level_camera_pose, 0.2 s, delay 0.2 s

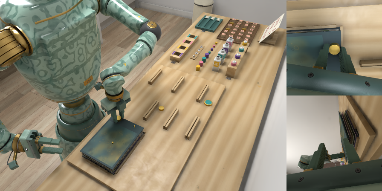R -334 717 497, 99 6 -9, -6 100 -5, 40. L -128 741 655, 0 100 0, 74 0 67, 24. Base. Camera 813, -2 69 73, 100 3 0
R416679374599506491494600495040 L468685414500600500574500567024 B500500500

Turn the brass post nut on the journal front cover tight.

L468685414500600500598500481018
